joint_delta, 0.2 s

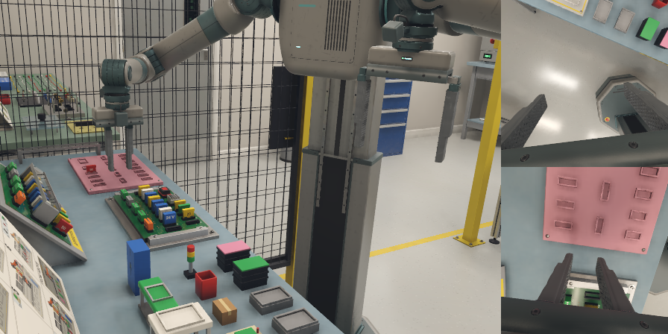R joints 7 59 -17 116 59 -95 152, 432 -452 82, 0 0 -100, -86 50 0, 39. L joints 77 58 -71 114 -93 100 -125, 542 334 299, 0 0 -100, 0 -100 0, 128. Torso joints 884. Base. Camera 1381 531 514, -82 -48 -30, -52 86 4

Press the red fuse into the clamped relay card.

R414569564461543575435500 L500500500500500500500500 B500500500
